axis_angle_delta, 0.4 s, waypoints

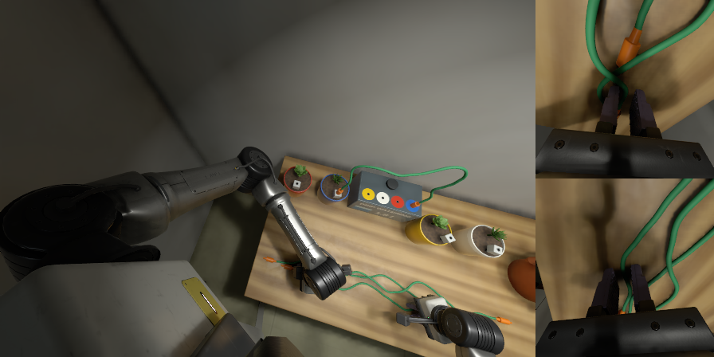R 409 -382 21, 0 0 -100, 58 82 0, 20. L 249 -72 24, -8 10 -99, -76 -65 0, 18. Head 45 69. Camera 199 40 730, 26 26 -93, 71 -71 0

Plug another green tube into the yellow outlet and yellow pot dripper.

right position: 0.0 0.0 -0.9; rotation: 0.14 -0.97 -0.19 0.1
left position: 0.0 0.2 -0.9; rotation: -0.51 -0.71 0.48 0.1
